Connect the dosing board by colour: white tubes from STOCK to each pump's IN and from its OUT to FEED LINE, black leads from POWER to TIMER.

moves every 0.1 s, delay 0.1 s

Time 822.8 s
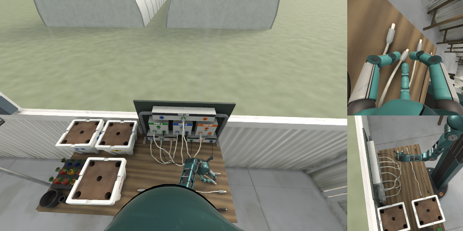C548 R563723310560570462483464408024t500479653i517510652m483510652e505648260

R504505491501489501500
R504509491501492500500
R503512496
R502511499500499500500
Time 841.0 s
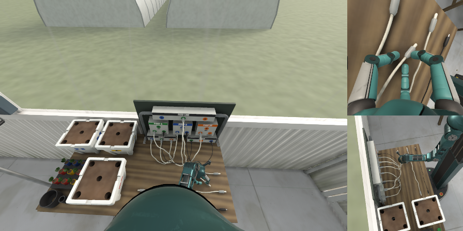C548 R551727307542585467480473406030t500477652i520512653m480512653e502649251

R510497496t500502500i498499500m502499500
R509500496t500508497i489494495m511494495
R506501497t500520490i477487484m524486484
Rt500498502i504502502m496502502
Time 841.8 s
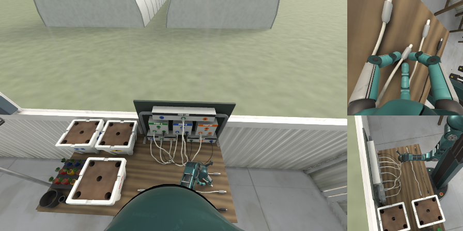C548 R555726304545582463479470407023t500479653i516509652m482510653e503649253

Rt500501499
hold
hold
hold
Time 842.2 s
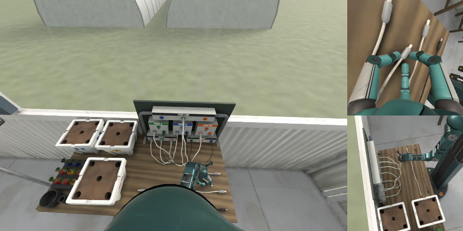C548 R555726305545582463479470407024t500479653i517510652m482510652e502649253

hold
R508499500501500501500
R514498499501499502500
R511498500
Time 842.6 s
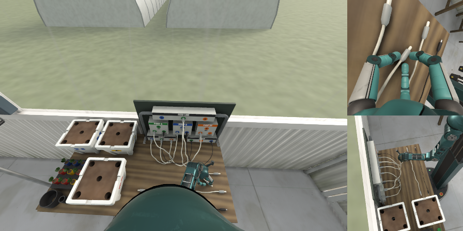C548 R556726304544582464480470407024t500479652i517510652m482510652e503649253

R505500500
hold
hold
hold
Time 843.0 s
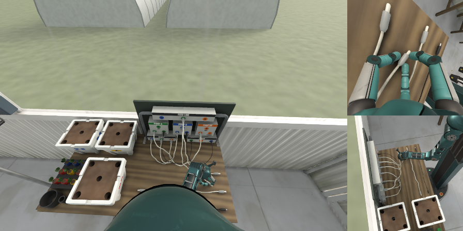C548 R559726304543583464481470407024t500479652i517510652m482510652e504649253

hold
hold
R498500500500501499500
R496500501499502499500
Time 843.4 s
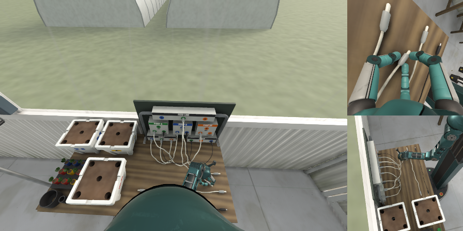C548 R559726304544583464480470407024t500479652i517510652m482510652e504649253

R497500501499501499500
hold
hold
hold
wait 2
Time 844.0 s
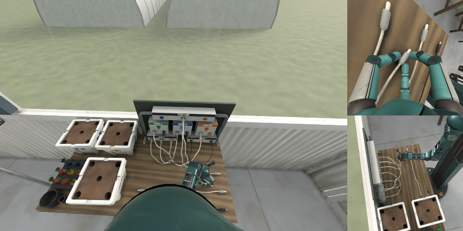C548 R558726305544582463479470407024t500479652i517510652m482510652e503649254

hold
Rt500521494m519489493
Rm519489492
Rt500519494m518490492
Rt500527488m522487486
Rt500530485
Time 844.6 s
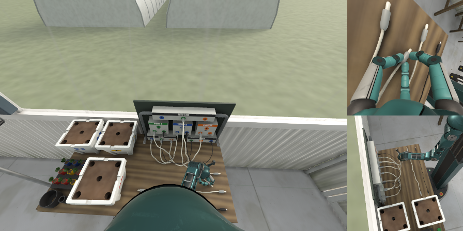C548 R558726305544582463479470407015t500488652i517510652m486508653e503649254

Rt500529484
Rt500518487
Rt500516488
hold
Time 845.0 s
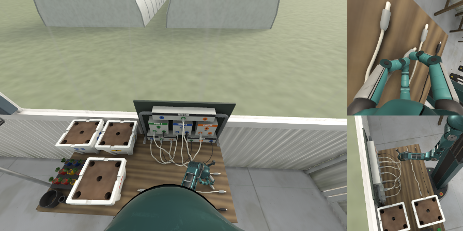C548 R558726305544582463479470407007t500504647i517510652m490506651e503649254

hold
hold
hold
hold
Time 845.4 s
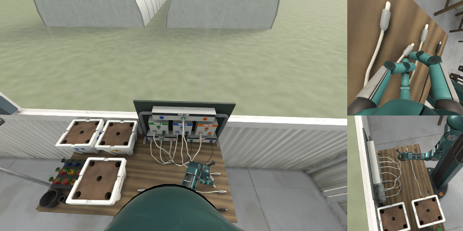C548 R558726305544582463479470407010t500520635i517510652m500500645e503649254

hold
Rm509495493
hold
Re499504498
Re499508497
